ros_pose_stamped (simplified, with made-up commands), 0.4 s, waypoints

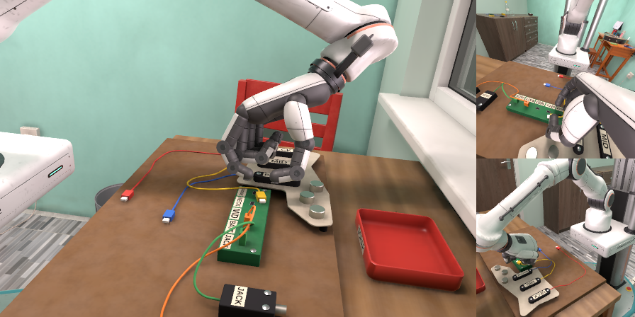R 589 40 826, -2 -43 -90, -100 5 0, 11, tips 25 44 155, 25 90 157, 9 62 105, -14 57 94, -31 55 85. Base. Camera 622 -515 1106, -12 91 -40, 99 15 6
pose: {position: {x: 0.5891, y: 0.0397, z: 0.8264}, orientation: {x: 0.672, y: -0.706, z: 0.154, w: 0.160}}
gripper: {position: 0.0110}
thumb: {thumb_x: 0.0245, thumb_y: 0.0435, thumb_z: 0.1546}
index: {index_x: 0.0250, index_y: 0.0901, index_z: 0.1565}
middle: {middle_x: 0.0090, middle_y: 0.0616, middle_z: 0.1054}
ring: {ring_x: -0.0138, ring_y: 0.0569, ring_z: 0.0938}
little: {little_x: -0.0306, little_y: 0.0551, little_z: 0.0849}
base: {forward: 0.0000, left: 0.0000, turn_left: 0.000}

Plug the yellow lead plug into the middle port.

pose: {position: {x: 0.5893, y: 0.0389, z: 0.8226}, orientation: {x: 0.689, y: -0.684, z: 0.165, w: 0.173}}
thumb: {thumb_x: 0.0246, thumb_y: 0.0436, thumb_z: 0.1546}
index: {index_x: 0.0249, index_y: 0.0898, index_z: 0.1565}
middle: {middle_x: 0.0087, middle_y: 0.0617, middle_z: 0.1049}
ring: {ring_x: -0.0139, ring_y: 0.0569, ring_z: 0.0938}
little: {little_x: -0.0304, little_y: 0.0551, little_z: 0.0850}
base: {forward: -0.0002, left: 0.0000, turn_left: 0.000}
